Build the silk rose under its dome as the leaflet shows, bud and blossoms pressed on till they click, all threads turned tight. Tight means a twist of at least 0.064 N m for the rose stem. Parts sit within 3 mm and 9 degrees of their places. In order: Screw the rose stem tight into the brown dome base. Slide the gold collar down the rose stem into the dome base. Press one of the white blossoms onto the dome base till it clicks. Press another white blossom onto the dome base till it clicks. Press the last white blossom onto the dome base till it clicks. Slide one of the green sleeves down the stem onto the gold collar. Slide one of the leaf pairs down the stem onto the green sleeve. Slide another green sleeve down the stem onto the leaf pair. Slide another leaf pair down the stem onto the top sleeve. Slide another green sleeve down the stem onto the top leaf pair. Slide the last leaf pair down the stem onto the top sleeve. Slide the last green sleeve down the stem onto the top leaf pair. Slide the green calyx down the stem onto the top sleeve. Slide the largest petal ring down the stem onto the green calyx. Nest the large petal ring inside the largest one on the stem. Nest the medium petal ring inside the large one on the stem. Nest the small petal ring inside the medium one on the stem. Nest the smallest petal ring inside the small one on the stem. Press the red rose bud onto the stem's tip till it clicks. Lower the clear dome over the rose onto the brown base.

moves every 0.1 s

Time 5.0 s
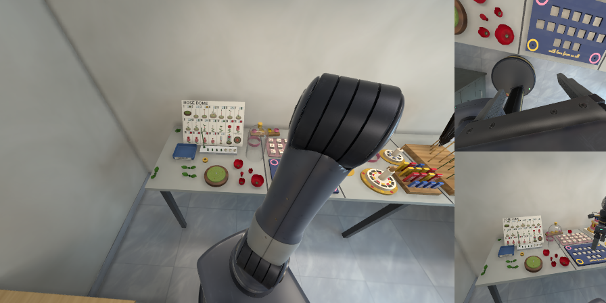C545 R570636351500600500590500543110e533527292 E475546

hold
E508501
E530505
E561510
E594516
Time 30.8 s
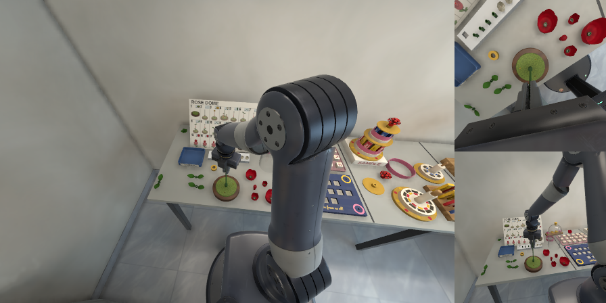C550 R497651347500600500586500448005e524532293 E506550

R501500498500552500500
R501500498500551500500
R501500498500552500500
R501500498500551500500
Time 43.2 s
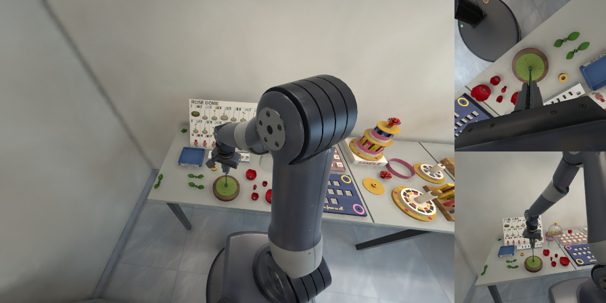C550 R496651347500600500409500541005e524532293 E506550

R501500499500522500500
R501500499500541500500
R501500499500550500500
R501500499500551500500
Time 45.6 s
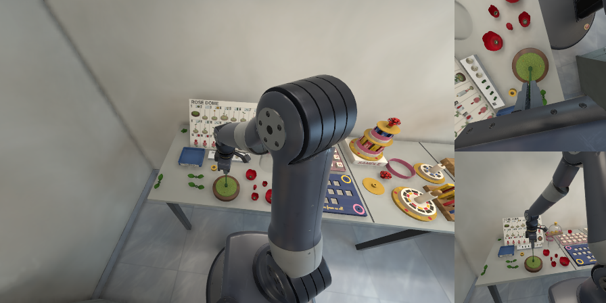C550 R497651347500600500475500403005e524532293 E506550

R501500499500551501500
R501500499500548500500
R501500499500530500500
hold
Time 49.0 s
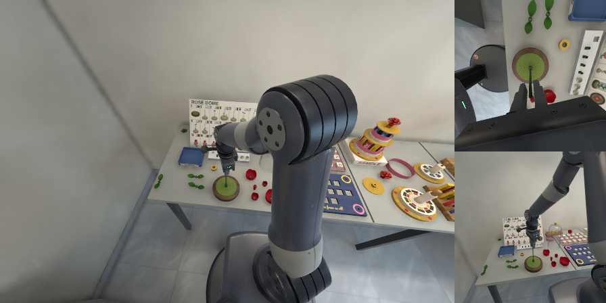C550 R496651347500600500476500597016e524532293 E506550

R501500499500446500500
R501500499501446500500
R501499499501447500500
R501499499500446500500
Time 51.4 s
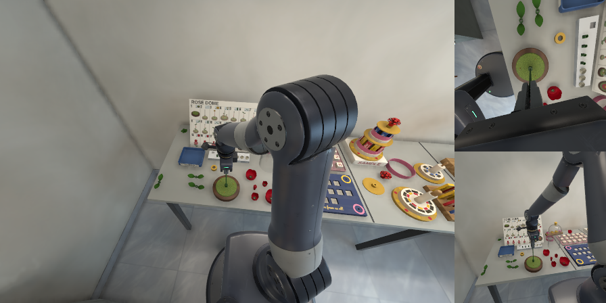C550 R496651347500600500505500600005e524532293 E506550

R502500499500552500500
R502500499500552500500
R502500499500552500500
R502500499500552500500
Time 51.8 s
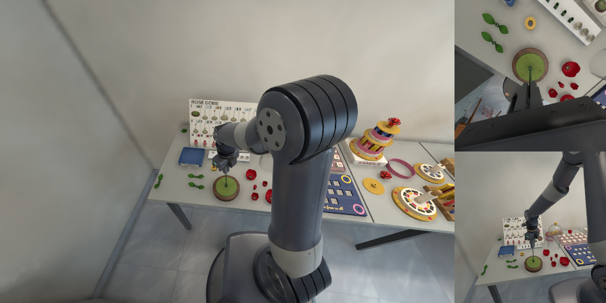C550 R496651347500600500574500567005e524532293 E506550

R502500498500551500500
R501500498500552500500
R501500498500552500500
R501501499500552500500
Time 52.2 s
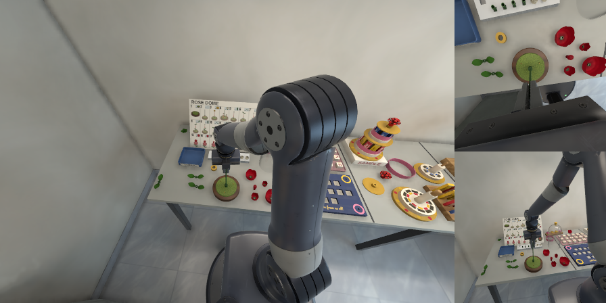C550 R496651347500600500600500494005e524532293 E506550

R501501499500552501500
R501500498500551501500
R501500498500551500500
R501500498500552500500
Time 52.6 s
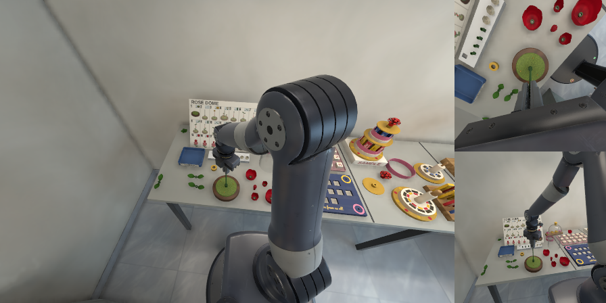C550 R497651347500600500566500425005e524532293 E506550

R501500498500552501500
R501500499500551501500
R501501499500551500500
R501501499500548500500
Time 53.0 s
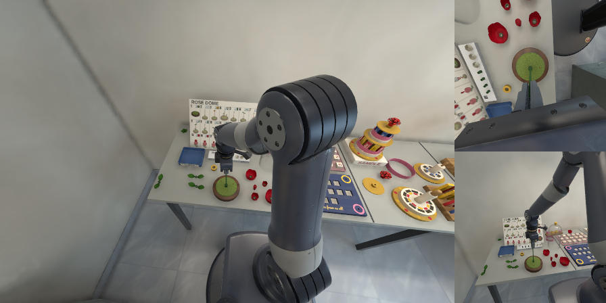C550 R497651347500600500496500400005e524532293 E506550

R501501499500531500500
hold
hold
hold
R501500499500500500523
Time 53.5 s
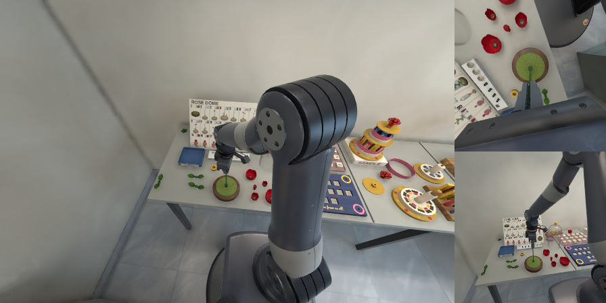C550 R497651347500600500478500403005e524532293 E506550

hold
hold
hold
hold
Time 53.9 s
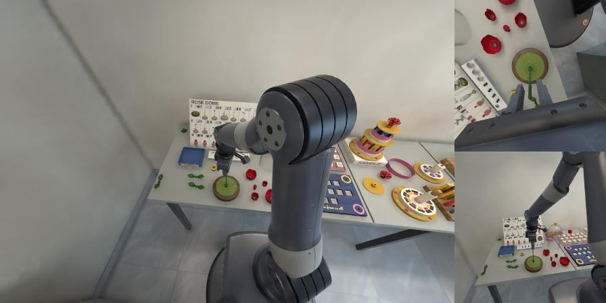C550 R497651347500600500478500403028e524532293 E506550

hold
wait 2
R500500499500483500500
R500500499500466500500
R501500500500460500500
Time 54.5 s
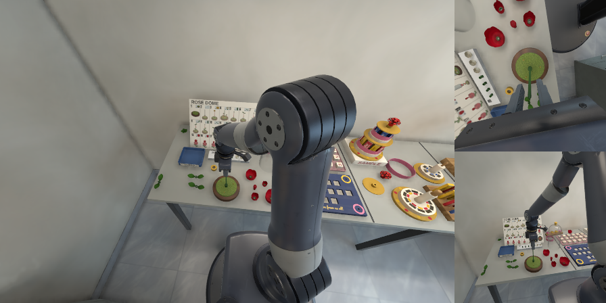C550 R496651347500600500502500400028e523532293 E506550

R501499500500459501500
R501499499500459501500
R501500499501462499500
R502502500504476494500
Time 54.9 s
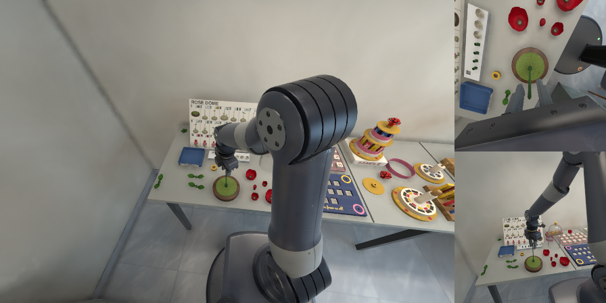C550 R497651347500600501559500419028e523532293 E506550

R502503500507492490500
R502504500509499488500
R502504500511501487500
R502504501512501486500
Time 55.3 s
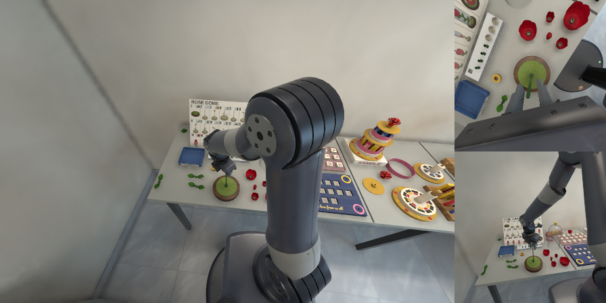C550 R497653347517598514564500424028e519532291 E506550

R502504501512500486500
R502505501511500487500
R502506501511501487500
R501512501510501489500
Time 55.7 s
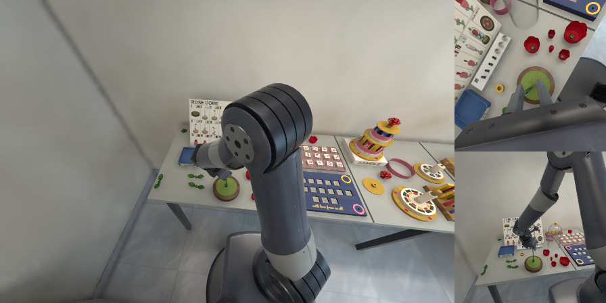C550 R498656348536588530564500423028e511535292 E506550

R501519500507500492500
R502527500504500495500
R501532500
R500533500
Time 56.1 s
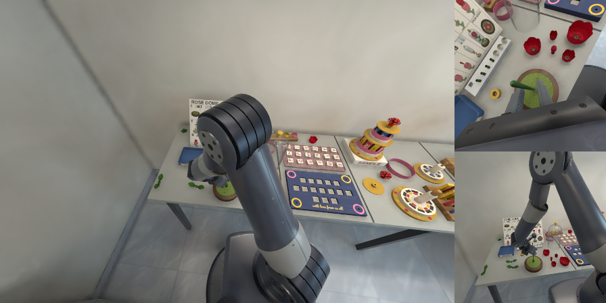C550 R498665348543582536564500423028e501543298 E506550

R501532500
R501529500
R501524499
R500518499
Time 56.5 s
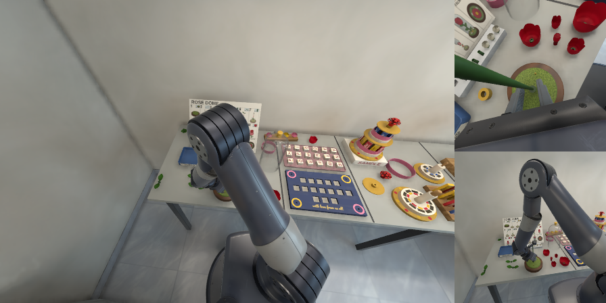C550 R498680348543583536564500423028e494552305 E506550

R500513500
R501507500
R501502499
hold
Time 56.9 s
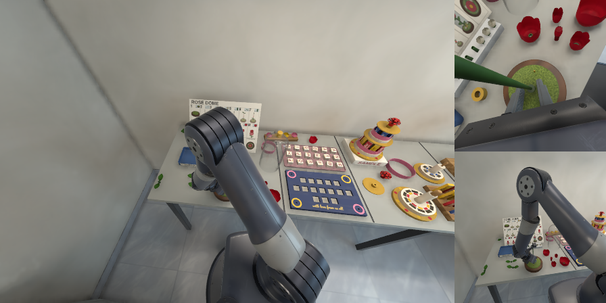C550 R498684348543583536564500423028e492555307 E506550

hold
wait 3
R501498500
R502498500500500500495
hold
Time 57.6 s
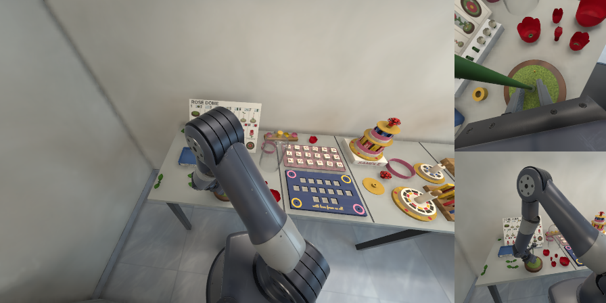C550 R498683348543583536564500423024e493554307 E506550

R501499499500500500495
hold
R501499499500500500495
hold
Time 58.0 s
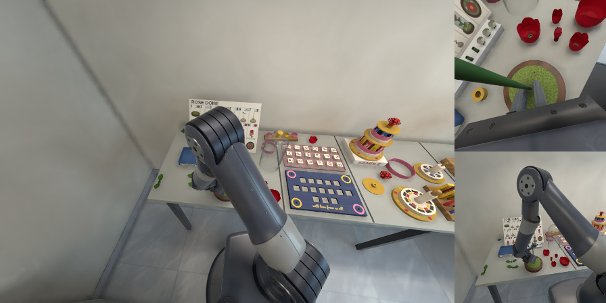C550 R498683348543583536564500423016e493554307 E506550

R501500500500500500495
hold
R501500500500500500495
R501500500500500500504
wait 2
R501500499500506500500
R501500499500512500500
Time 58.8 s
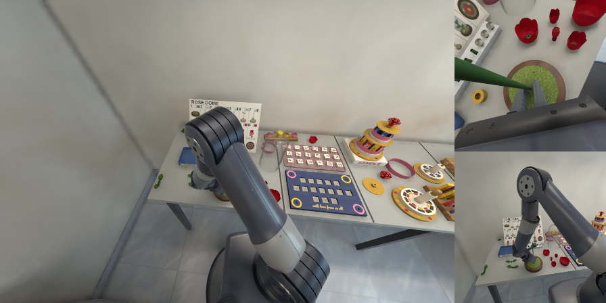C550 R498683348545583533559500419015e493555307 E506550

R501500499500515500500
R501500499500517500500
R501500499500518501500
R501500499501517501500
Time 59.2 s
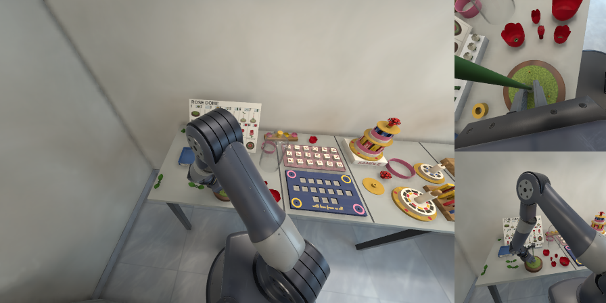C550 R498683347552583521538500407015e492557309 E506550

R501500499501517500500
R501499499500518500500
R501499499500518501500
R501499499500517500500
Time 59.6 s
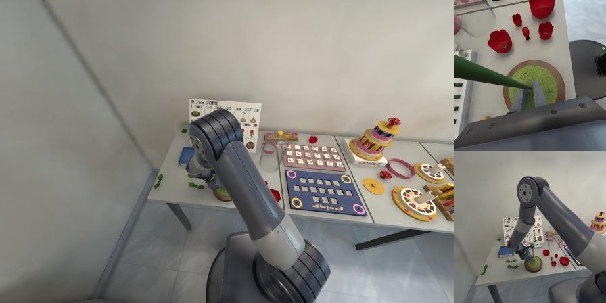C550 R498683347556583506512500401015e493559312 E506550

R501499499501513500500
R501499500501510500500
hold
hold
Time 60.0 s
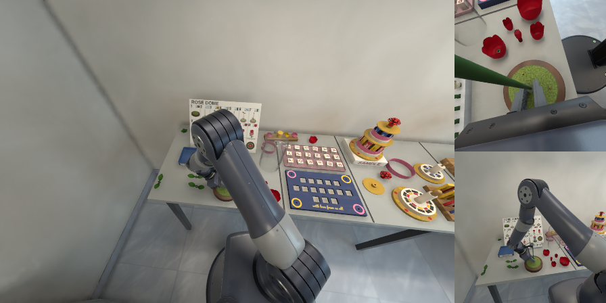C550 R498683347556583500500500400015e493561314 E506550

R501499500500500500513
hold
hold
hold
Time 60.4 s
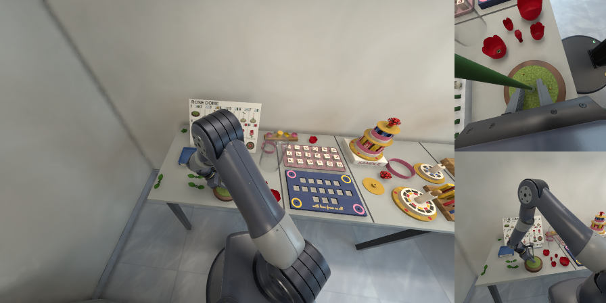C550 R498683347556583500500500400028e493561314 E506550

hold
hold
R494491499
R487481499500500500520
R483475502500499500500
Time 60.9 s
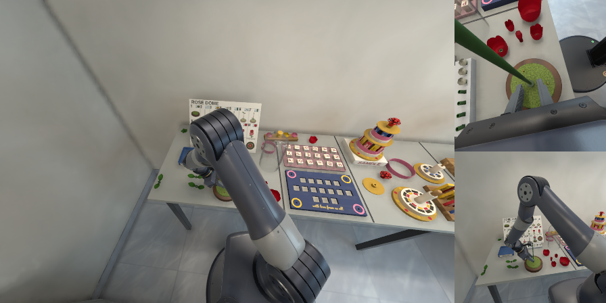C550 R494678347557582500500500400034e493559312 E506550

R481474508500497500500
R482483525500492500500
R484494543501486500500
R486503550501483500500
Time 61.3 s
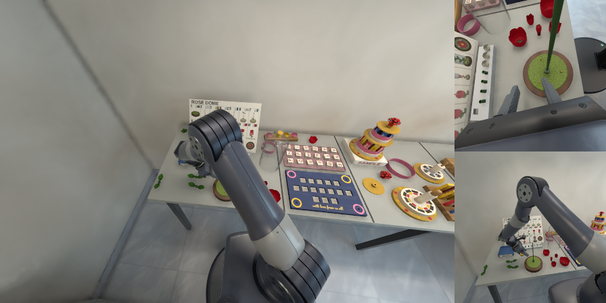C550 R486672360556582509515500401048e492559312 E506550

R486509548500482500500
R488516541500483500500
R492520532501486500500
R494518523501489501500
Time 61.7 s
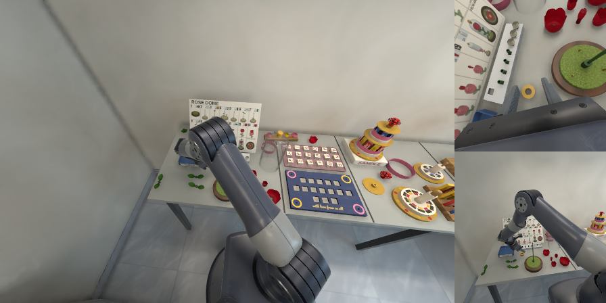C550 R481680377553582521538500407048e490569318 E506550

R496513514500493501500
R498507506
R500502501501499500500
hold
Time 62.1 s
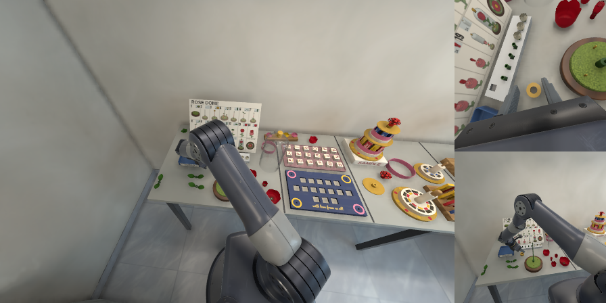C550 R480682379551582524542500409048e489573320 E506550

hold
hold
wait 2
R500507499
R500515498
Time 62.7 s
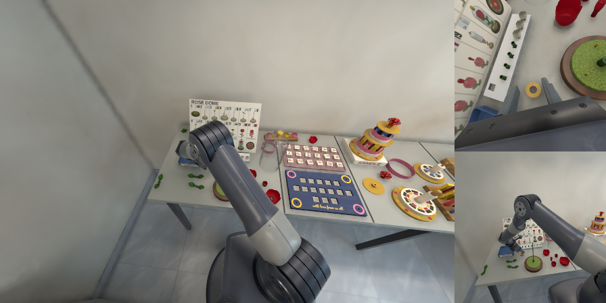C550 R480685379551583524542500409048e488574320 E506550

R500516498499500500500
R500513499
R500512499
R500510499
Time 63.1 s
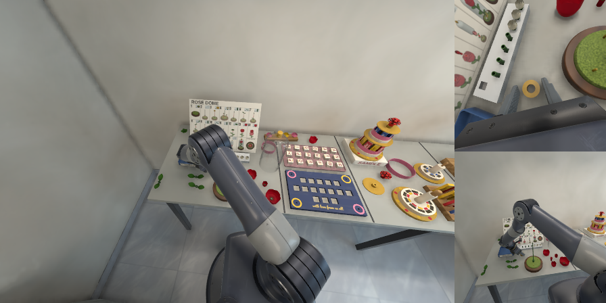C550 R479691379551583523542499409048e487578322 E506550

R501505499
hold
hold
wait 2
R500499500500500500497
